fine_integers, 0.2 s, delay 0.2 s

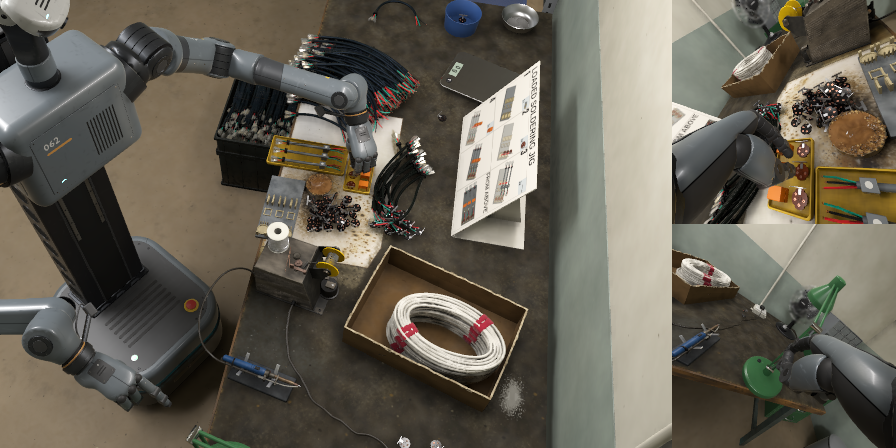R 528 -266 955, 26 5 -96, 94 20 26, 0, tips 35 77 94, 30 110 120, 6 40 64, -13 37 60. L 425 557 797, 0 0 -100, -89 45 0, 0, tips 17 -35 124, 24 -58 125, 6 -44 74, -13 -40 66. Base. Camera 1079 -409 2322, -32 44 -84, 76 64 4
52816,-26586,95519,18620,22954,3076,0,3546,7727,9436,2955,11028,12049,560,4034,6439,-1300,3738,5964,42490,55729,79740,16405,-26776,-50,0,1692,-3494,12382,2449,-5815,12474,560,-4356,7448,-1313,-4040,6629,0,0,0

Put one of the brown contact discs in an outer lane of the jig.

52846,-26582,95515,18617,22952,3074,0,3518,7748,9484,2976,11028,11991,560,4071,6470,-1278,3713,5958,42537,55225,78331,16888,-26473,-46,31,1686,-3470,12322,2442,-5841,12481,560,-4360,7538,-1311,-4037,6595,-2,0,1
